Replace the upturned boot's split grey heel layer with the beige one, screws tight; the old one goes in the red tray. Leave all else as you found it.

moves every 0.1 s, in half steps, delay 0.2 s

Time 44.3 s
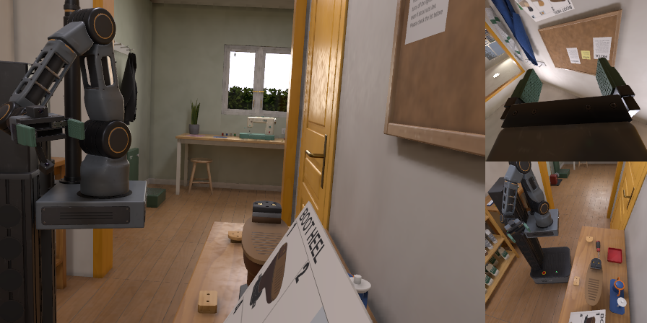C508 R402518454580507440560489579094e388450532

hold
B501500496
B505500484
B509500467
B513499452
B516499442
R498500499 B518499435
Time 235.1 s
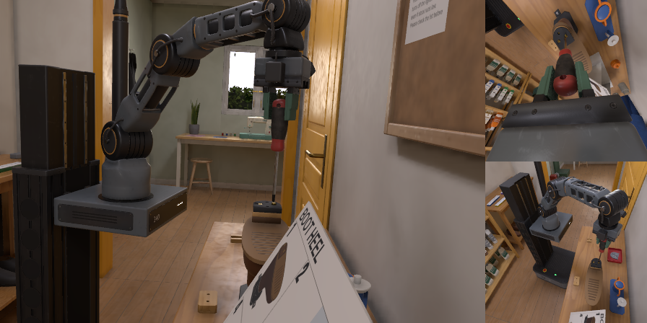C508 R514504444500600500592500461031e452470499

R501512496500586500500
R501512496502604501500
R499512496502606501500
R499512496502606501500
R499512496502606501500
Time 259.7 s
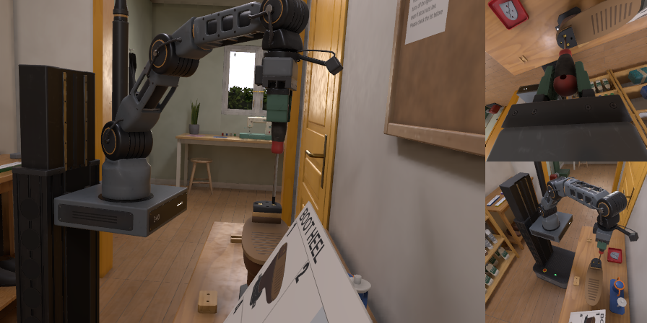C508 R513505443500600500487500401031e451470499

R503500503500398500500
R503500503500400500500
R501498502500398500500
R501500504500404500500
R499506502498442499500
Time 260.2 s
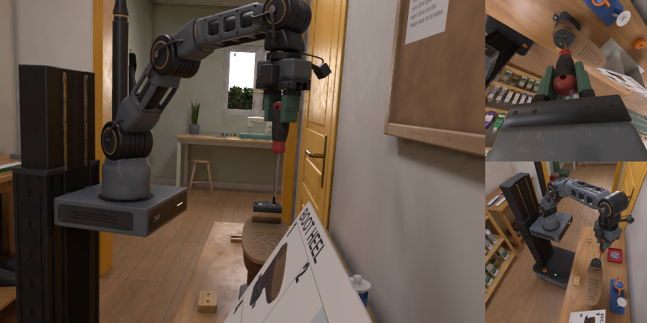C508 R514505443500600500575500434031e452471499

R500510500498486499500
R500508500500532500500
R501506498502566501500
R499506496502580501500
R499506498502584501500
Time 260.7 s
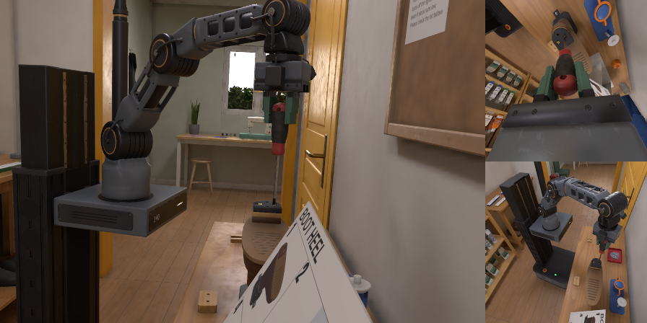C508 R514506444500600500586499449031e451470499

R499506498500586500500
R499506498500580500500
R499506498502548501500
hold
hold
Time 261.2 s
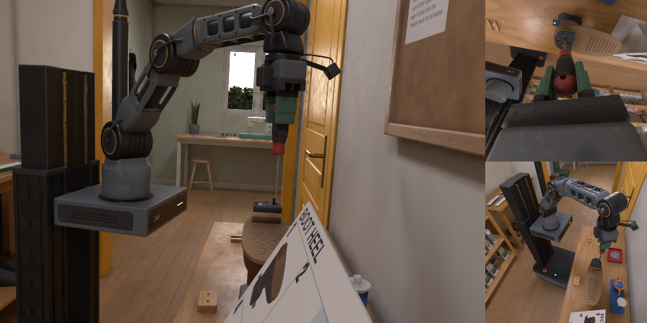C508 R514506443500600500532499405031e451470499

hold
R499506498500534500500
R497506497500566500500
R497506497502576501500
R499506498502576501500
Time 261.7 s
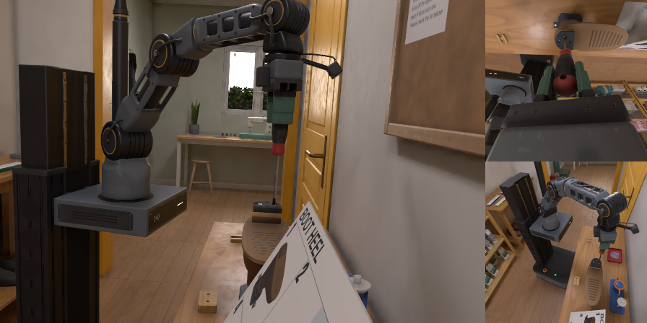C508 R513506443501600500512500401031e451470499

R498506499499576502500
R498506501499572502500
R498506499502544501500
hold
R498506499499504502500
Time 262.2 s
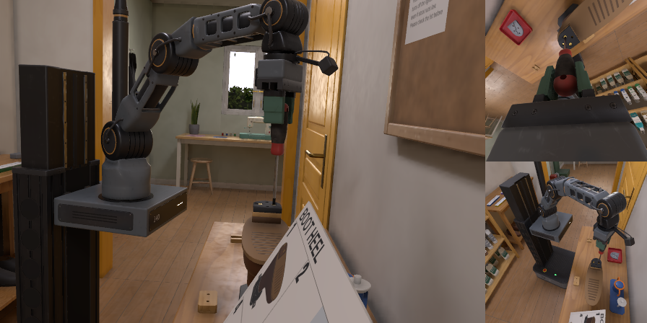C508 R513506443501600500448500414031e451470499

R500506500499502502500
R498506499501506502500
R498506499501524502500
R498506499499538502500
R498504499499528502500
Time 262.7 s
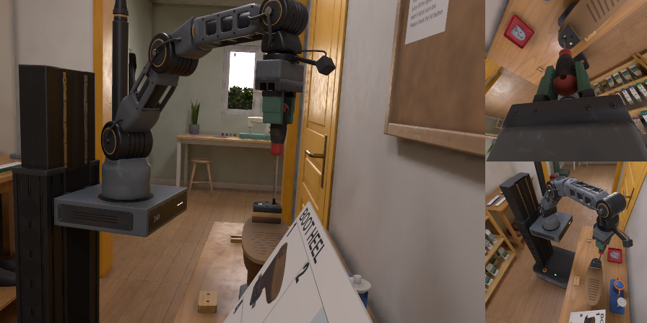C508 R513506443501600500442500418031e451470499

hold
hold
R498504499500524500500
R498504499500544500500
R498504499501532502500
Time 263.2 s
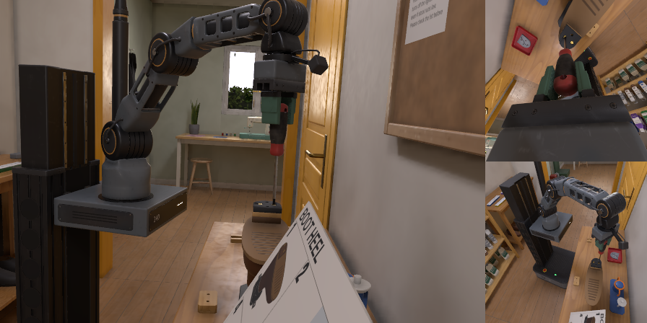C508 R513506443501600500429500430031e451470499

R500504500501516502500
R498504499
hold
R498504499499510502500
R498504499499528502500
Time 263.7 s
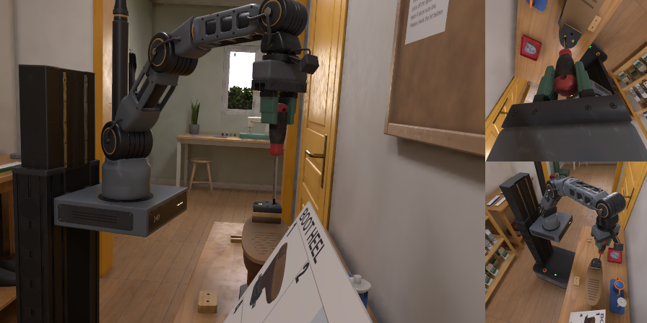C508 R512506443501600500418500442031e450469499

R498504499502544501500
R498504499502536501500
hold
hold
R498504499499532502500
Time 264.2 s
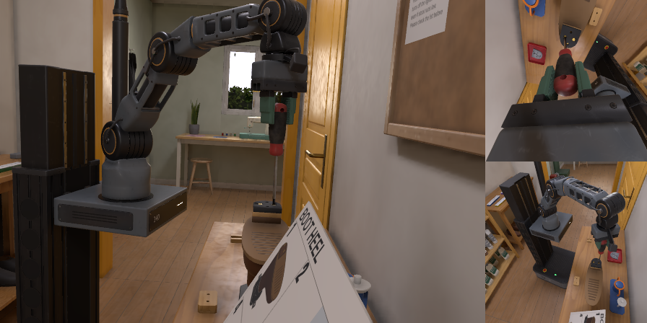C508 R512506443501600500409501459031e450469499

R498504499499550502500
R498504499502538501500
R498504499502520501500
hold
hold
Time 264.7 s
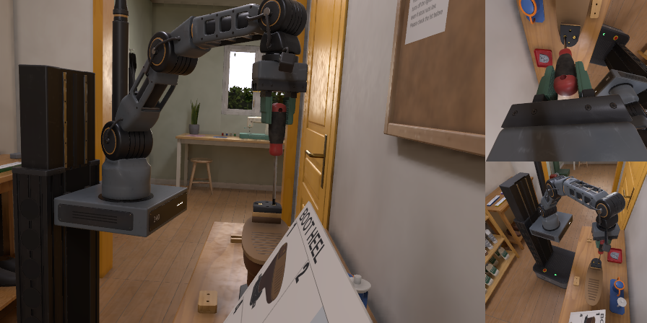C508 R512506443501600500402501478031e450469500

hold
R499484498499504502500
R499462502497496503500
R500442523489464501500
R500448550483430501500
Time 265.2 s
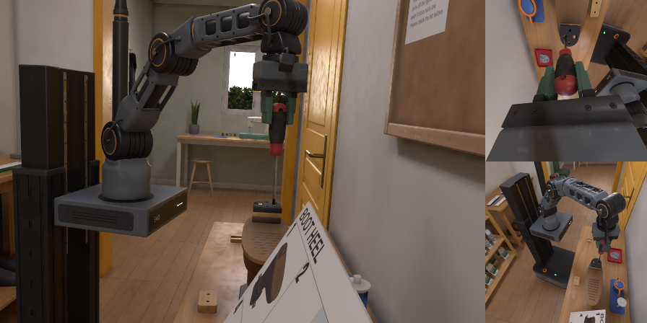C508 R513506443500600501402500478031e450470499

R504496564482416505500
R507536569483412510500
R505554570482412511500
R505560568483414514500
R506564564483414516500
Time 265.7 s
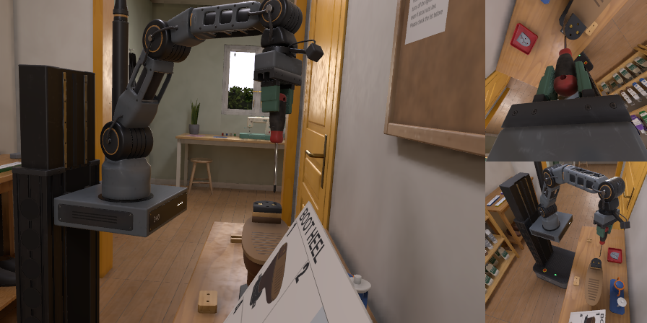C508 R513503458501599485439489422031e444460512

R507564560482416518500
R505566560481416522500
R504568559482416526500
R504570557481418528500
R505570554481420530500
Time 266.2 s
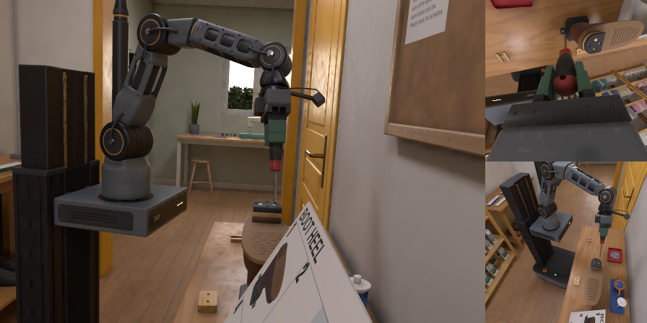C508 R514522475503595469519469407031e438454523

R504574551480420534500
R505576547481422536500
R504578543481424538500
R502582536481426538500
R501574525483434537500
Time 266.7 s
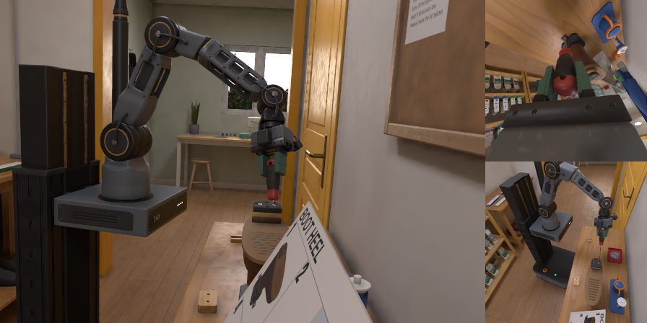C508 R515542489504589454586474457031e441455528

R501568517484444533500
R502552509489464522500
R501538504496480513500
R498528514
R497526526504498501500
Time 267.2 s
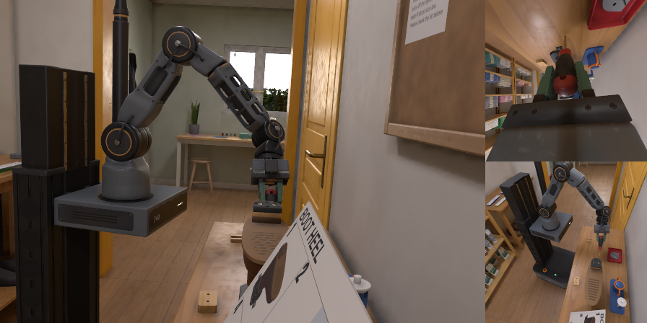C508 R516560495505583444600499508031e452460530

R496534536510500501500
R497540541513502500500
R497546539513502500500
R498548537512500501500
R497550532512500501500
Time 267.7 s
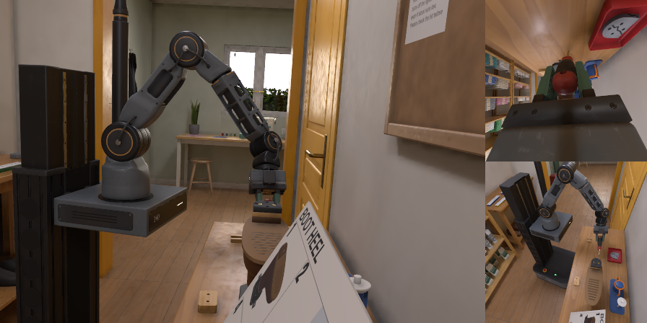C508 R515569503505585447600500509032e456463532

R499552527513500500500
R498554522512500501500
R498554520512500501500
R497554516512500501500
R497548510514500502500
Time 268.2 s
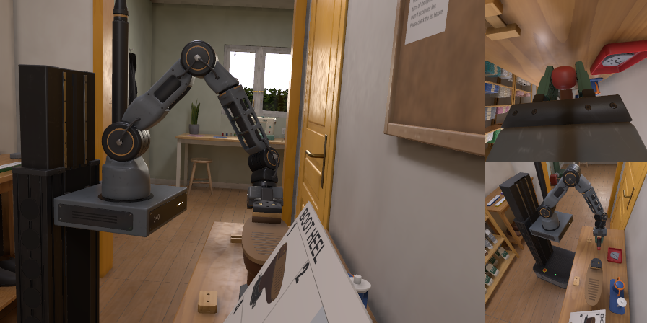C508 R514583511504589454600500510031e463468534

R498536506
R499526504506500500500
R499514502
R500506500
hold
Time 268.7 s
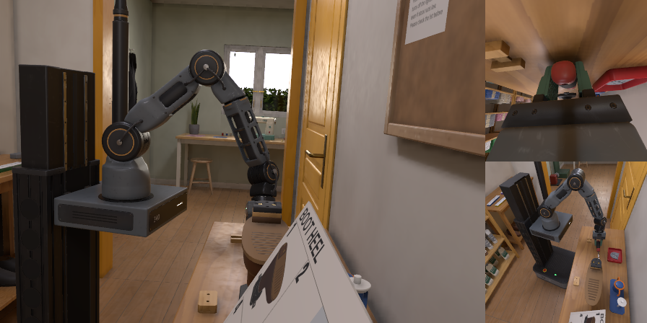C508 R514593513504591459600500510032e469474534

hold
R500502500504500499524
hold
hold
hold
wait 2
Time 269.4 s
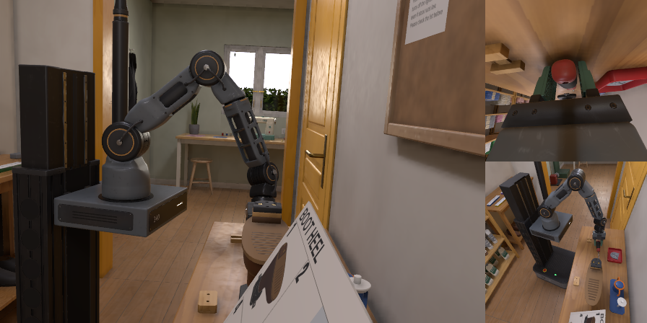C508 R514593513504592460600500509044e469474533

hold
hold
R500474500500500500525
R498444499
R491422502498500501500
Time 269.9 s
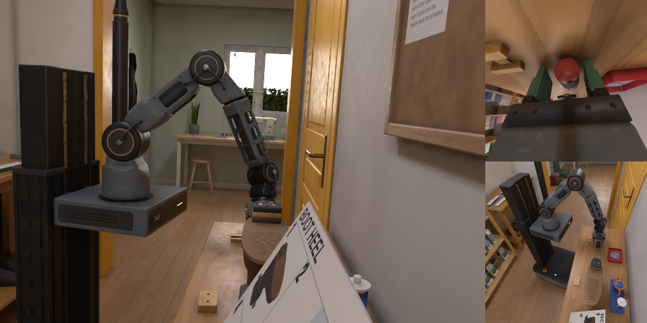C508 R514593513504592461600500509055e469474533

R480414503494500500500
R463416506492500500500
R450422508490500499500
R445428509490500499500
R449440510491500502500
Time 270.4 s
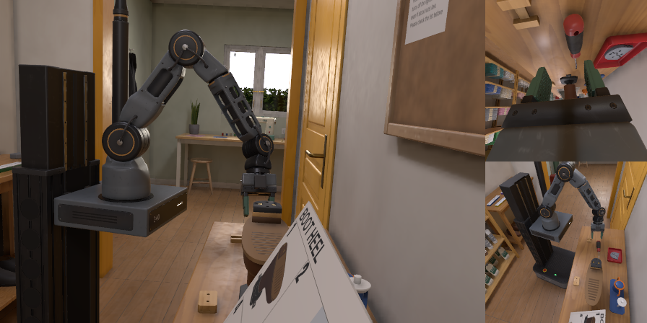C508 R507571514505590457600500510061e454462535

R469468506
hold
R501500498
hold
hold
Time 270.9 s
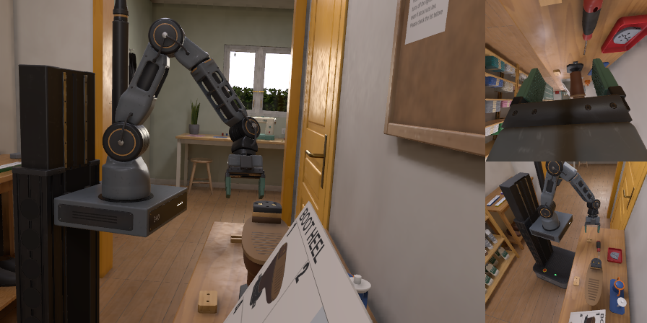C508 R499561515504588452600500510080e440454536

hold
hold
hold
hold
hold
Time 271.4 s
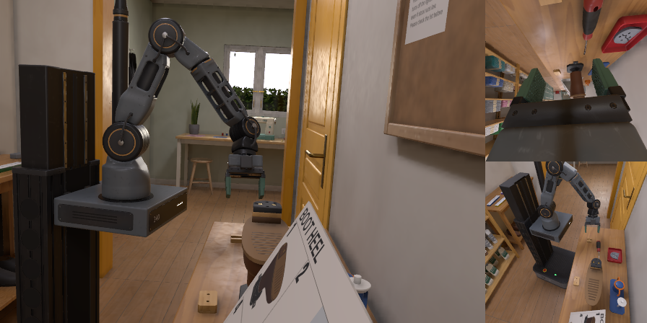C508 R499561515504588452600500510080e440454536

hold
hold
hold
hold
hold
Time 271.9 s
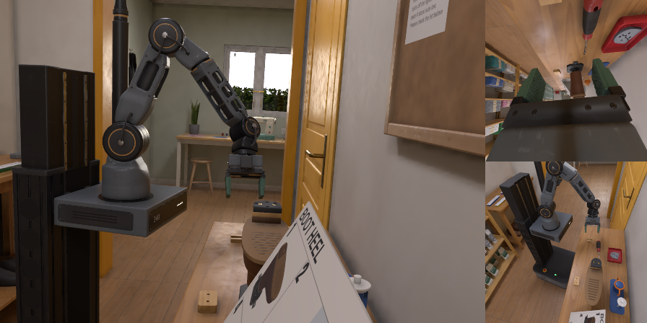C508 R499561515504588452600500510080e440454536

done
